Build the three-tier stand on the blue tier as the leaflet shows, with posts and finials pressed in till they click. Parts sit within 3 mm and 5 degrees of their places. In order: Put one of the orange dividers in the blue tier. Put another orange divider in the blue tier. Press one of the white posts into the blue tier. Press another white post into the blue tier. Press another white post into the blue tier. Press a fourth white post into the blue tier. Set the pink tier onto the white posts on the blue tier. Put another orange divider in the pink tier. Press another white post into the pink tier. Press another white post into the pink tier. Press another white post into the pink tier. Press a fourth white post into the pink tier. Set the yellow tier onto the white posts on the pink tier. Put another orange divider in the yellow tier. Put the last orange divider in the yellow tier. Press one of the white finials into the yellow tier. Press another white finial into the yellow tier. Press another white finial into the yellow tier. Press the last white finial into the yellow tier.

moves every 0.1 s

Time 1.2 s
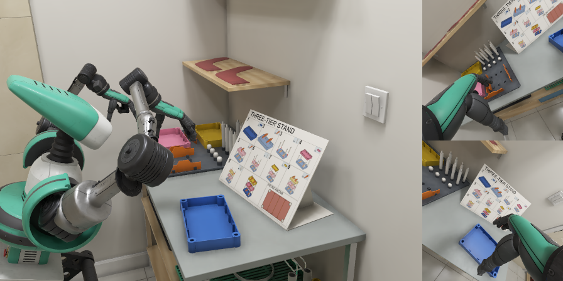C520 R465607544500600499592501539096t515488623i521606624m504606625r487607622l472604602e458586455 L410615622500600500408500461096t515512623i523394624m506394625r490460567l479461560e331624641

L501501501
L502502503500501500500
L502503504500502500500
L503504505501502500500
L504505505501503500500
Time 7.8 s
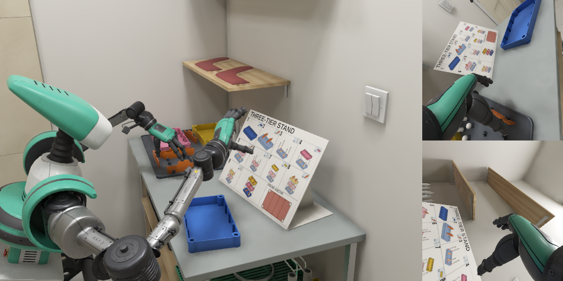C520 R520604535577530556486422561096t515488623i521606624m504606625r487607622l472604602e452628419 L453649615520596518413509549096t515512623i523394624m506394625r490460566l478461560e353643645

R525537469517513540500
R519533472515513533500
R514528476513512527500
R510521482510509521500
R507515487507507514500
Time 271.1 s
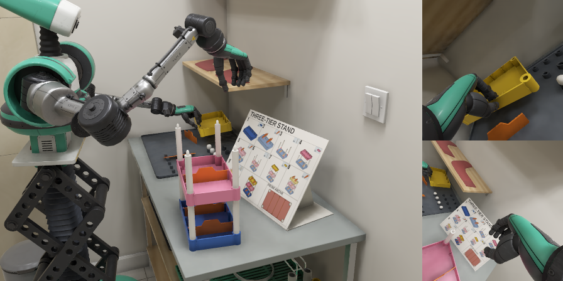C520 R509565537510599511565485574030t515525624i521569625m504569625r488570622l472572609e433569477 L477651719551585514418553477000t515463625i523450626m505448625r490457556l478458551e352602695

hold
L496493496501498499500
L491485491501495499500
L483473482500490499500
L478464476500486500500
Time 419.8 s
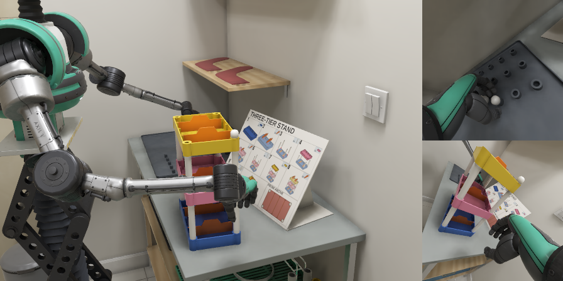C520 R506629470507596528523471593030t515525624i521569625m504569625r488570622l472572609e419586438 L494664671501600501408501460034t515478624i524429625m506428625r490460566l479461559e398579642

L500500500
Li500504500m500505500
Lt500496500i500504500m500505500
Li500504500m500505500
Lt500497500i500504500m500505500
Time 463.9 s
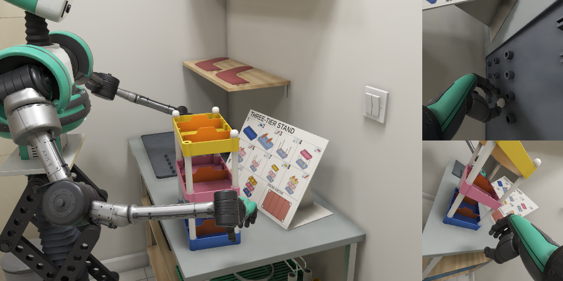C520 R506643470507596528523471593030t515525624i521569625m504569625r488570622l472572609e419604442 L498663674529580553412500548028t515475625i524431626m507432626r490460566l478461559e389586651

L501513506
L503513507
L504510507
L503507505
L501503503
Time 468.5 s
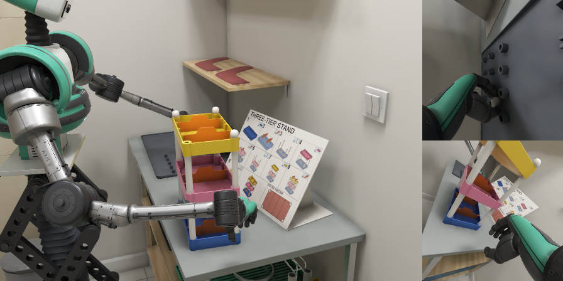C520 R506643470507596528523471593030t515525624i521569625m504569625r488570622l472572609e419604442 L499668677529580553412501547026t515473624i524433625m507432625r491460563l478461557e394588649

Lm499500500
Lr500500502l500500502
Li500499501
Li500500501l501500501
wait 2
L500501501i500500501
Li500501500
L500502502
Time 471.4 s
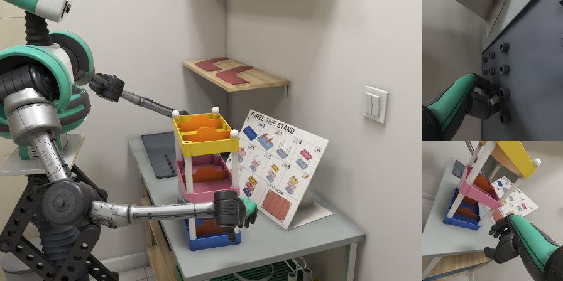C520 R506643470507596528523471593030t515525624i521569625m504569625r488570622l472572609e419604442 L500668678529580553412500547016t515467625i524436626m506437626r491460562l479461556e394588649

L500493500t500495498i499504499l500499498
L500491501r499499498
L500489501t500494498
L501489500
L500491499
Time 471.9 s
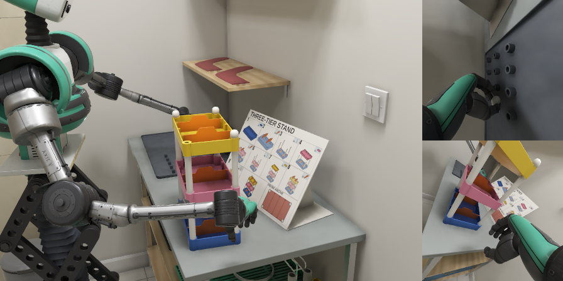C520 R506643470507596528523471593030t515525624i521569625m504569625r488570622l472572609e419604442 L500663678529580553412501547016t515468624i523437626m506438626r490459560l478460554e392586650

L500494500
hold
hold
hold
hold
L499497500
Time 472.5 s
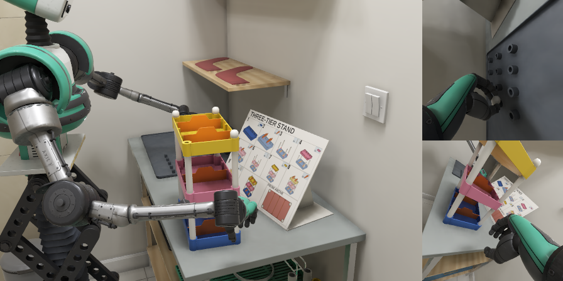C520 R506643470507596528523471593030t515525624i521569625m504569625r488570622l472572609e419604442 L500662678529580553412500547016t515468624i523437626m506438626r490459560l478460554e392585651

L499493498
L497485492497499501500
L495479482493499503500
L492474472489498506500
L490472463485497507500t501493498
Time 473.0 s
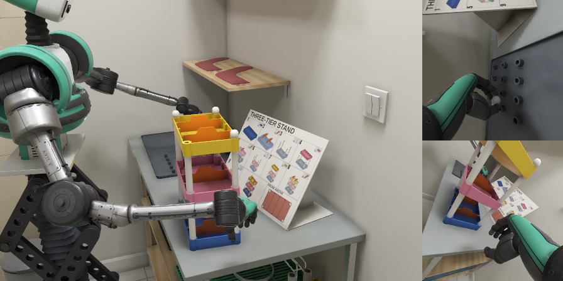C520 R506643470507596528523471593030t515525624i521569625m504569625r488570622l472572609e419604442 L497653669523586545411501545016t515468624i523437626m506438626r490459560l478460554e388581654

L488472458483497508500t501492498i500504499m500504498r500499499l500500499
L488472457482497509500
L487472457482497509500r500499498l500499498
L488472457482497509500t500492498
L487472457482497509500
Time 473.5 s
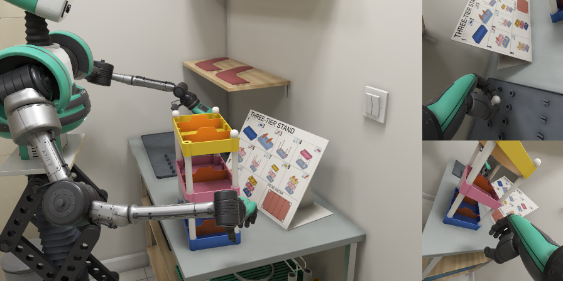C520 R506643470507596528523471593030t515525624i521569625m504569625r488570622l472572609e419604442 L490639646508598517408501540016t516468624i524437626m506438625r490458558l478459552e384574658

L488472456482497509500
L488472457482496509500
L487473457482496509500e501492502
L487473457482497509500e501493502
L488472457482497509500
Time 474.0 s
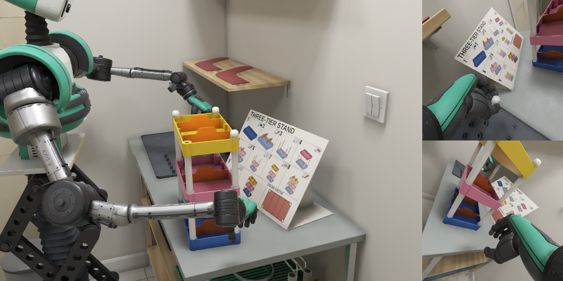C520 R506643470507596528523471593030t515525624i521569625m504569625r488570622l472572609e419604442 L483626623493599487406498534016t515468624i524437626m506438625r490458558l478459552e383570659

L489472457482497509500
L491470458483497508500
L494468458484497508500
L497466459486498507500
L500464459486498507500t500494499
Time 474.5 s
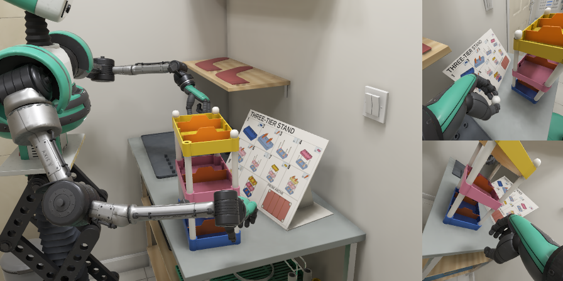C520 R506643470507596528523471593030t515525624i521569625m504569625r488570622l472572609e419604442 L480609601482590460405494530016t515468624i524437626m506438625r490458558l478459552e386571659

L501463459487498506500r500500501l501500501
L501464460487498506500t501494499i499504499l501501501
L501464460487498506500m500503499
L501464460487497507500t501492498
L501463459487497506500t500493498i499503499
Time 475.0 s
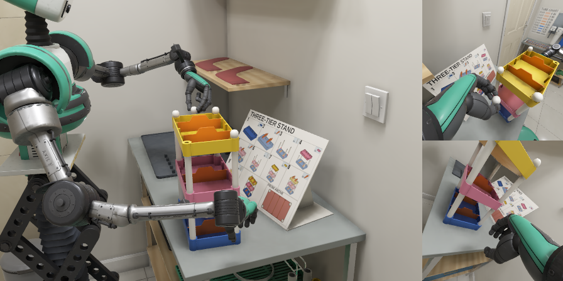C520 R506643470507596528523471593030t515525624i521569625m504569625r488570622l472572609e419604442 L480590579475576440404490527016t516469625i524437626m506438625r490458559l479460553e396575655

L500464459487498506500e521503490
L500464459486498506500t500492498i499504499m500504499
L500464460487498506500
L500464460487497506500
L501464459487497506500m500504498r500500499l500499499
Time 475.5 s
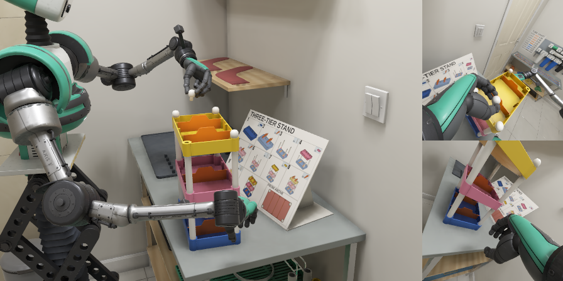C520 R506643470507596528523471593030t515525624i521569625m504569625r488570622l472572609e419604442 L480571558471557424404486526016t515468625i523437626m506438626r490458559l479460553e408577648

L501464459487497507500
L501464459487498506500
L500464459487498506500r500499499
L500465459487497506500
L500466459487497506500
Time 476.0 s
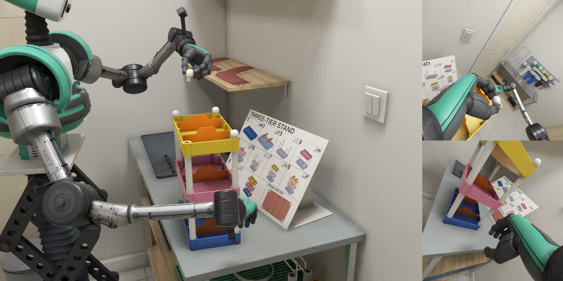C520 R506643470507596528523471593030t515525624i521569625m504569625r488570622l472572609e419604442 L481554538469537413405482526016t515468625i523437626m507438625r490457557l478459552e421577638

L499475461490496504500
L497487463494494502500
L496507467501491499500
L494525470507489496500
L493537472511487494500
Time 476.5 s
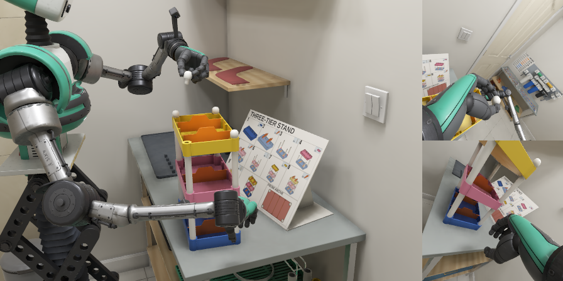C520 R506643470507596528523471593030t515525624i521569625m504569625r488570622l472572609e419604442 L479554518481535408402483513016t515468625i523437626m507438625r490457557l478459552e428577630

L493540473512487493500
L493541472513487493500
L493542472513487493500
L493540473512487493500
L493537475511487493500e509511470
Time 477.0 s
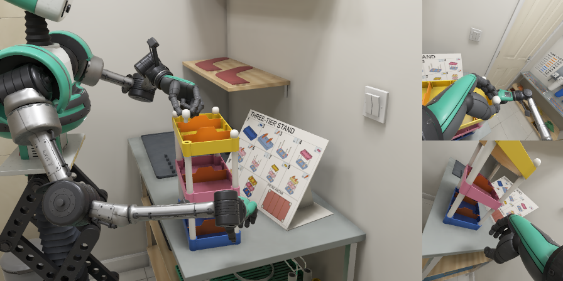C520 R506643470507596528523471593030t515525624i521569625m504569625r488570622l472572609e419604442 L477575504506554416401495489016t515468625i523437626m507438625r490457557l478459552e432582620

L494528480509490495500
L496519487506493496500
L499510494504497498500
Lt500494499m499503499r500501501
Ll501501501
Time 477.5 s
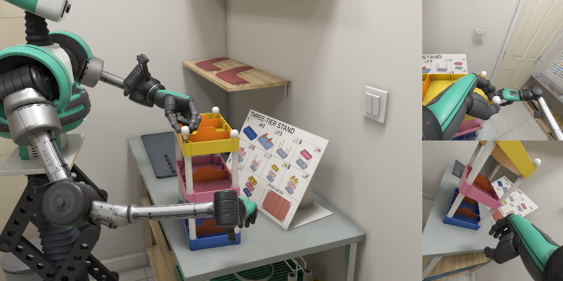C520 R506643470507596528523471593030t515525624i521569625m504569625r488570622l472572609e419604442 L476583500516560422402500481016t515469625i523437626m506438625r490458558l478459552e434584612

Li500503499r500501502
hold
hold
R496494500499502498500
R491487499498504495500
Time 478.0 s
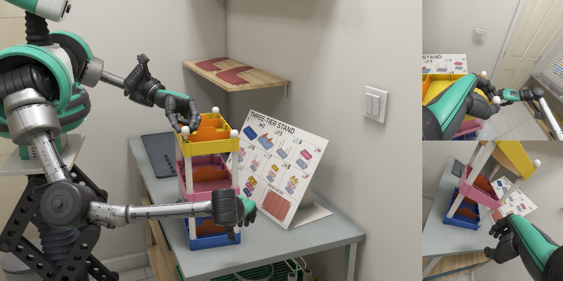C520 R505642470509596527524471593030t515525624i521569625m504569625r488570622l472572609e418604441 L476583500515560422402500481016t515469625i524437625m506438625r490459559l479460553e434584612

R484477498497507492500
R478469498495509489500
R473464498494511487500
R472463498494511486500
R474463498495511486500
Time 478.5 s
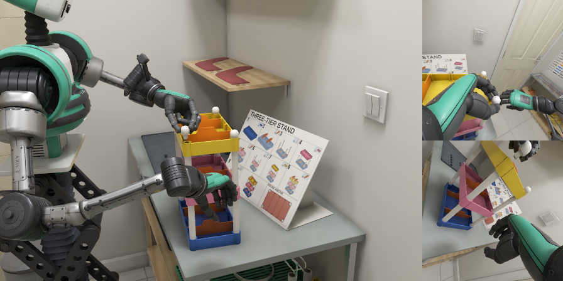C520 R494625468534593515533473590030t515525624i521569625m504569625r488570622l472572609e396607435 L476583500515560422402500481016t515469625i524437625m506438625r490459559l479460553e434584612

R476466499495510487500
R482474499496508490500
R488483499497506493500
R494492500
R498497500
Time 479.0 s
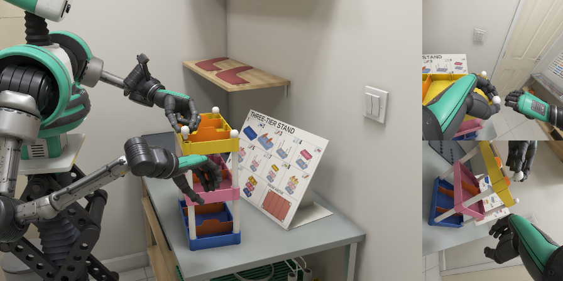C520 R488615468547588506539473588030t515525624i521569625m504569625r488570622l472572609e382609437 L476583500515560422402500481016t515469625i524437625m506438625r490459559l479460553e434584612

hold
hold
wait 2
L500500501499500501500
L500501501
L501502501499500501500
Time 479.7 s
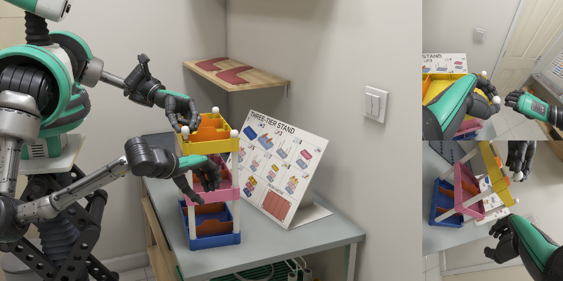C520 R488615468547588506539473588030t515525624i521569625m504569625r488570622l472572609e382608437 L476583500515560421402499481016t515469625i524437625m506438625r490459559l479460553e434584612

L501503501
L501505501
L500506501
L500506500
L500505500
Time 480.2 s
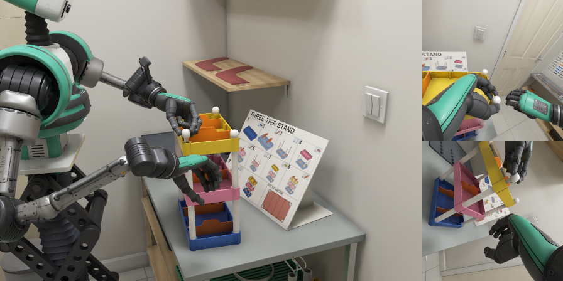C520 R488615468547588506539473588030t515525624i521569625m504569625r488570622l472572609e382608437 L476585500515559421402499481016t515469625i524437625m506438625r490459559l479460553e433586613

L500504500
hold
hold
hold
hold
L499502500t500497499i500502500m500501500
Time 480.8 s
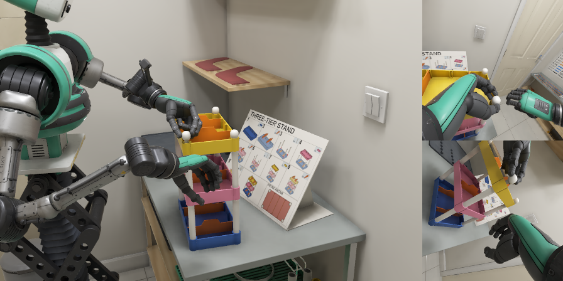C520 R488615468547588506539473588030t515525624i521569625m504569625r488570622l472572609e382608437 L477586500515559421402499481016t515469625i524437625m506438625r490459559l479460553e432586613

L499504500t501500500i500501500m500501500
Lt500501500i500499500m500499500
L500501500t500502500i500498500m500498500
Lt500502500i500497500m500497500
Lt500503500i500497500m500497500
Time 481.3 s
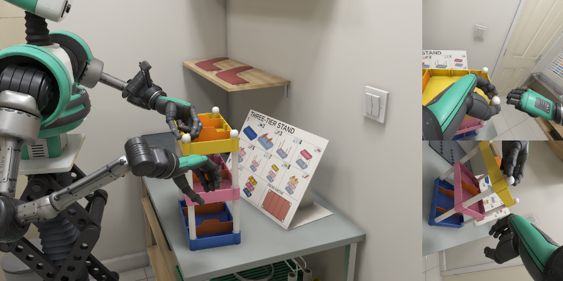C520 R488615468547588506539473588030t515525624i521569625m504569625r488570622l472572609e382608437 L476588500515559421402499481021t515471625i524434626m506435626r490459559l479460553e432587613

Lt500508500i500492500m500492500r500500502l500500502
L500498502i500494500r500502503
L499497504t500505499r500502503
L498492508r500501503l500500502
L497486513500502500500
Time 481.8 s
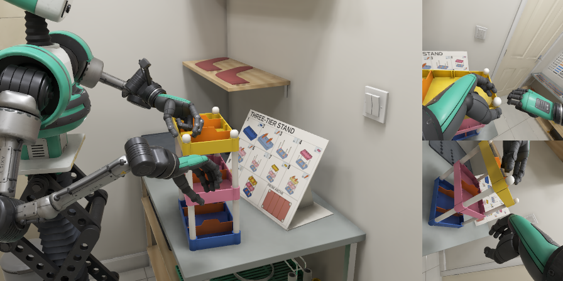C520 R488615468547588506539473588030t515525624i521569625m504569625r488570622l472572609e382608437 L476585502515559421402499481035t515478624i524428626m506428626r490460563l478460556e432586614

L496478512502506499500r500500502e503484514
L494472507505510497500m501500499r500500502l500500502e508476512
L493467501507514496500e511471507
L492466497508516496500e512470503
L491465495509517495500r500499501l500501501
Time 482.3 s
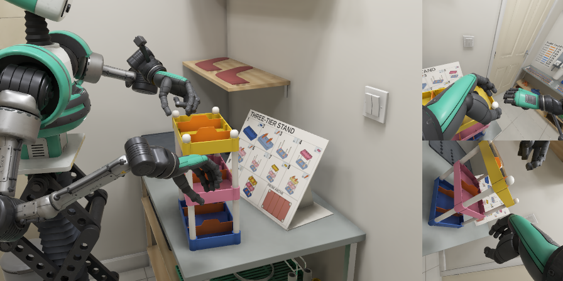C520 R488615468547588506539473588030t515525624i521569625m504569625r488570622l472572609e382608437 L472571504502567426400505502035t515478624i524428626m507428625r490460565l478460558e435575619

L491465495509518495500
L491464495509518495500
L491464495508518496500l501500501
L492466495508517496500
L493470494508517495500
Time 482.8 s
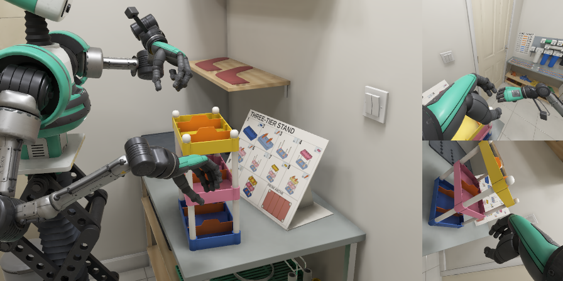C520 R488615468547588506539473588030t515525624i521569625m504569625r488570622l472572609e382608437 L467554502487578439406510533035t515478624i524428626m507428625r490459566l479461560e441560616

L497481495509517495500
L502496495509518495500
L508511496509518496500
L512522497508517496500
L514526497508517495500
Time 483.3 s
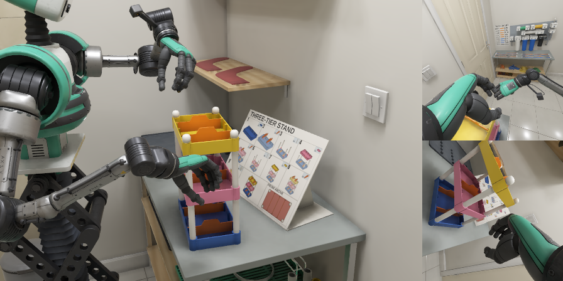C520 R488615468547588506539473588030t515525624i521569625m504569625r488570622l472572609e382608437 L470557501478588458422510562035t515478624i524428626m507428625r490459566l479461560e443556610

L514527497508517495500
L513527497509517495500
L513528496509517495500
L512527496508517495500
L512526497508516495500
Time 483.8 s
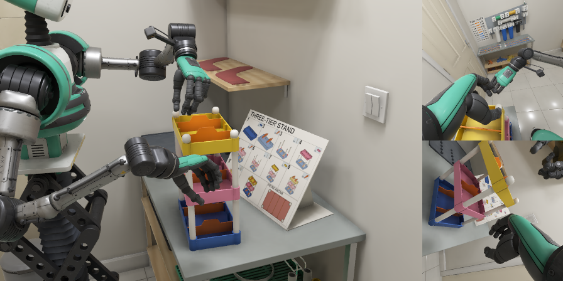C520 R488615468547588506539473588030t515525624i521569625m504569625r488570622l472572609e382608437 L477571500475595480445504584035t515478624i524428626m507428625r490459566l479461560e445559603

L510522498507514496500
L507515498505510497500
L504509499502505498500
hold
L500500500500500499500
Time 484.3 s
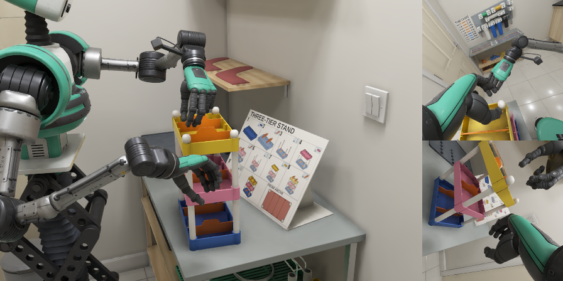C520 R488615468547588506539473588030t515525624i521569625m504569625r488570622l472572609e382608437 L480577500477597488456500590035t515478624i524428626m507428625r490459566l479461560e445560598

hold
hold
L500500500
L500502500
L500506501501500500500
L499511501e500501503
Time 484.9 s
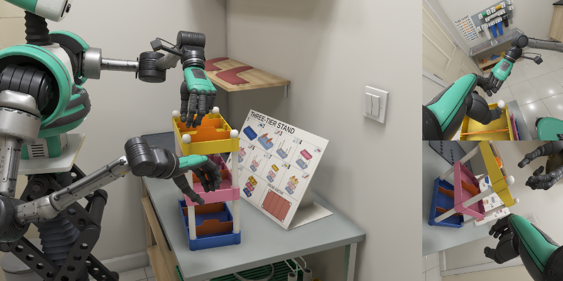C520 R488615468547588506539473588030t515525624i521569625m504569625r488570622l472572609e382608437 L480578500478597489456500590035t515478624i524428626m507428625r490459566l479461560e445560598

L499515500501500499500
L498517499
L497516498
L497513499
L497508499
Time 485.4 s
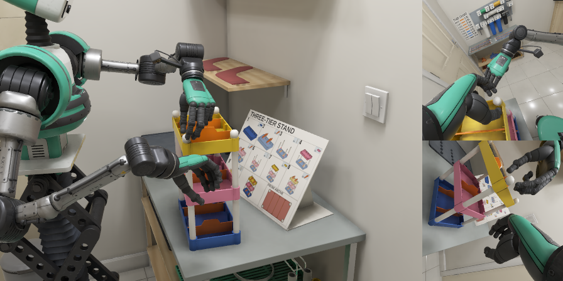C520 R488615468547588506539473588030t515525624i521569625m504569625r488570622l472572609e382609437 L479586499478597490456499590035t515478624i524428626m507428625r490459566l479461560e445563599

hold
L499501500
hold
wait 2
Lt500495500i500506499m500504500
hold
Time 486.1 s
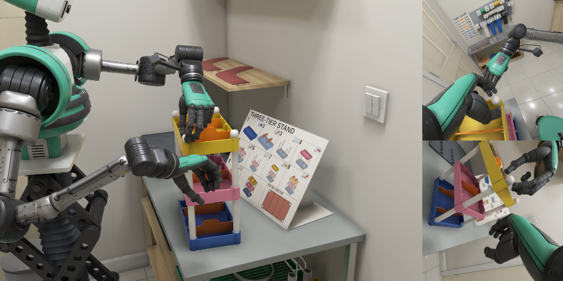C520 R488615468547588506539473588030t515525624i521569625m504569625r488570622l472572609e382609437 L478587499478597490456500590031t515476624i524431625m507430625r490459566l479461560e445563600

Li500506500m500504500
Lt500496500i500504500m500504500
Li500504500m500504500
Lt500496500i500505500m500504500
Lt500496500i500504500m500504500
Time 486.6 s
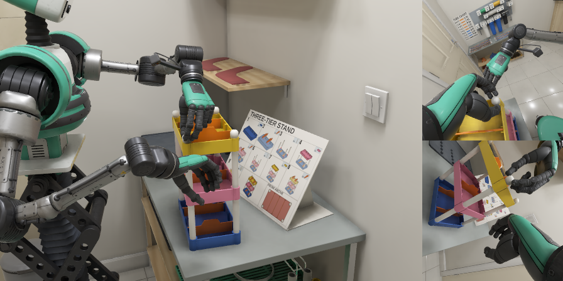C520 R488615468547588506539473588030t515525624i521569625m504569625r488570622l472572609e382609437 L478587499478597490456500590019t515470624i524437625m507436625r490459566l479461560e445563600

Lt500496500i499500500m500504500
Lt500496500m500505500
Lt500498499i499503499m500501499
Lt500495498i500506499m499502499r500500497l500500498
Lt500496499i500505500m499501499
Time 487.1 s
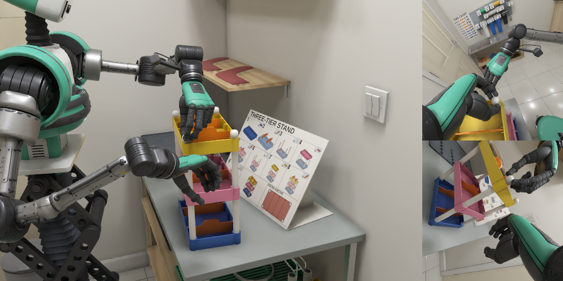C520 R488615468547588506539473588030t515525624i521569625m504569625r488570622l472572609e382609437 L478587499478597490456500590016t515469624i524438625m507437625r490459566l479461559e445563599

L500500500t500496499i500503499r500500497l500500497
Lr500500497
Ll500500498
Lr500499498l500499498
hold
L500501500t500492498i499505499m500504499r499499498l500499498
L500502500t501487496i499507498m500506497r499499498
L500504500r500499497l500499498
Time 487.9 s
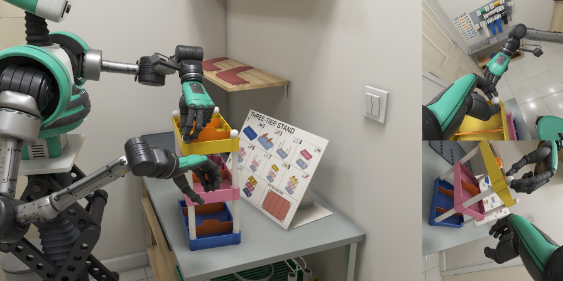C520 R488615468547588506539473588030t515525624i521569625m504569625r488570622l472572609e382609437 L478587499478597490456500590014t515468624i524439625m506438625r490458560l478459554e445563599

L500506501t501485496i498508498m500506498l500499498
L500509501t501483495i498509498m500507498r500499497l500499498
L500511500t502482494i498510497m500508497
L500513500
L501514500l501500499
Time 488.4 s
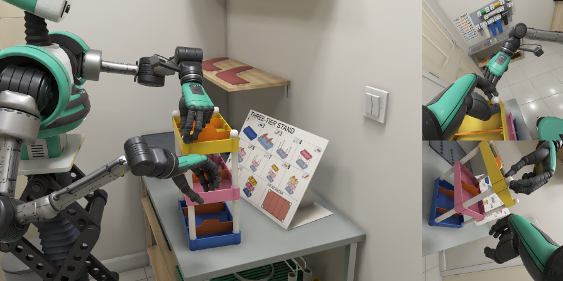C520 R488615468547588506539473588030t515525624i521569625m504569625r488570622l472572609e382609437 L478588499479597489456501590014t515468624i524439625m506439624r490457556l478458552e445564600

hold
L500513501
L500507501
L500501501
L501497500
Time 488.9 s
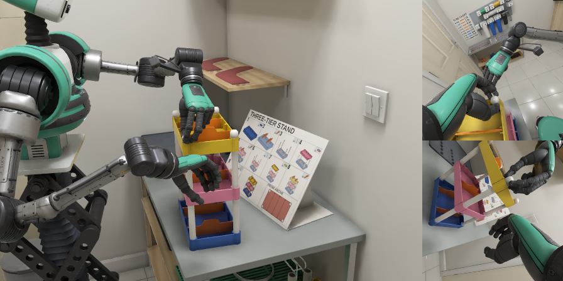C520 R488615468547588506539473588030t515525624i521569625m504569625r488570622l472572609e382609437 L478588499479597489456500590014t515467624i525439625m506439624r490457556l478458551e445564600

L500494500
L500492500
L499493501
L499495500
hold
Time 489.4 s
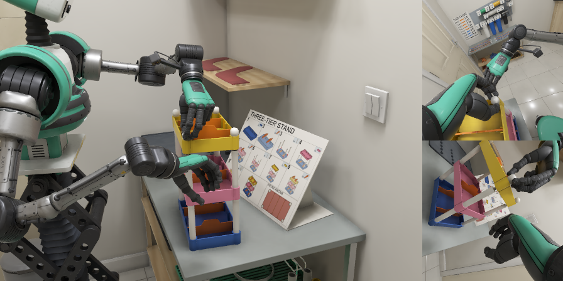C520 R488615468547588506539473588030t515525624i521569625m504569625r488570622l472572609e382609437 L478586499478597490456500590014t515468624i525439625m506438625r490457556l478458551e445563599

hold
hold
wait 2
L500502500t501491497i499505498m500504498
L500504500t500501500i500501500m500501500
L500504500i500499500m500499500
